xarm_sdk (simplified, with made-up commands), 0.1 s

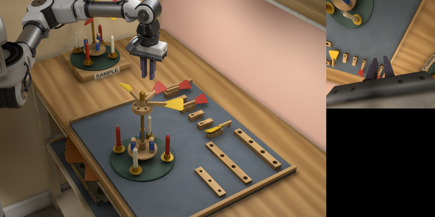R 691 14 173, -1 -1 -100, -57 82 0, 17. Base. Camera 69 -1061 973, 43 67 -60, 85 -52 2
arm.set_servo_cartesian([691.4, 14.0, 172.5, -179.8, -0.5, -145.4])
arm.set_gripper_position(131)
base.move(0.0, 0.0, 0.0)

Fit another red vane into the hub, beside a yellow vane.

arm.set_servo_cartesian([732.2, 33.5, 146.5, -179.4, -0.3, -157.4])
arm.set_gripper_position(155)
base.move(-0.2, 0.0, 0.0)
